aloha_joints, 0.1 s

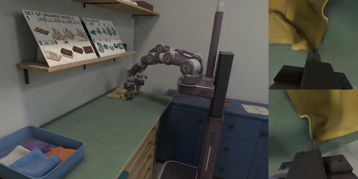R joints 2 75 -7 78 -2 29 -76, 577 -207 895, 9 -2 -100, 97 -25 9, 3. L joints -21 75 12 44 0 42 -66, 593 -18 894, 11 -4 -99, -99 -5 -11, 4. Torso joints 830. Base. Camera -80 1469 1463, 37 -88 -29, -92 -40 5
[-0.372, 1.308, 0.205, 0.772, -0.004, 0.732, -1.147, 0.05, 0.027, 1.306, -0.128, 1.364, -0.031, 0.510, -1.323, 0.03, 0.830, 0.000, 0.000, 0.000]

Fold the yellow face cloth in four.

[-0.375, 1.170, 0.277, 0.897, -0.021, 0.656, -1.141, 0.03, 0.025, 1.218, -0.108, 1.467, -0.050, 0.442, -1.350, 0.01, 0.830, 0.000, 0.000, 0.000]
